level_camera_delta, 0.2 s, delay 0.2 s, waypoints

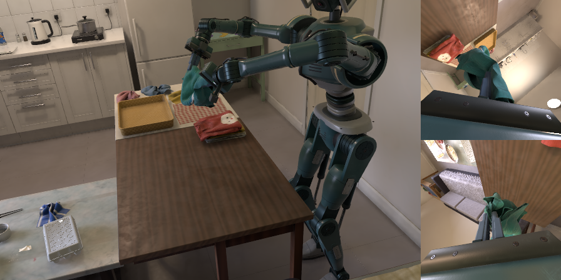R -121 474 1521, -38 71 -60, 75 62 25, 6. L -63 456 1275, -51 42 75, -66 -75 -3, 3. Base. Camera 1656, -4 48 88, 100 9 0

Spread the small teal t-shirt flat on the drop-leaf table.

R500505501500498498499 L501495499507499491499 B500500500
